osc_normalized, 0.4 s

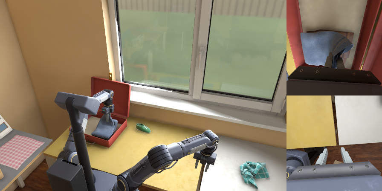R 279 -541 203, 0 10 -100, 1 -100 -10, 44. L 593 258 93, -19 0 -98, 98 -5 -19, 12. Base. Camera -674 -630 1245, 78 35 -52, 39 -92 -3

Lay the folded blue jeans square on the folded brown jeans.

[0.000, 0.000, 0.000, 0.000, 0.000, 0.000, 0.20, 0.019, 0.001, -0.112, 0.012, 0.038, -0.002, 0.88, 0.000, 0.000, 0.000]
